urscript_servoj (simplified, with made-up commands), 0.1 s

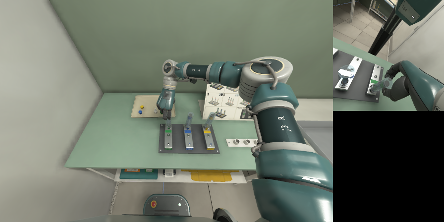R joints 98 18 -111 74 -43 90 64, 492 -6 1018, 0 -1 -100, -96 27 0, 25, tips 14 26 125, 24 66 125, 6 67 125, -10 42 56, -22 42 51. Torso joints 761. Base. Camera 135 -1 1477, 64 1 -77, 2 -100 0
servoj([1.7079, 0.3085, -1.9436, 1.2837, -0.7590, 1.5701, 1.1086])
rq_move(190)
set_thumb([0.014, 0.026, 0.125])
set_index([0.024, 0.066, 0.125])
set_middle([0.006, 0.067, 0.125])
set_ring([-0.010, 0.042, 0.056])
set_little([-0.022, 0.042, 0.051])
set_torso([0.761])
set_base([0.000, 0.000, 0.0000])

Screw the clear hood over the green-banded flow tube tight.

servoj([1.7329, 0.4594, -1.9575, 1.4467, -0.7083, 1.2663, 1.4971])
rq_move(230)
set_thumb([0.016, 0.043, 0.120])
set_index([0.023, 0.062, 0.124])
set_middle([0.006, 0.065, 0.124])
set_ring([-0.011, 0.042, 0.056])
set_little([-0.021, 0.042, 0.051])
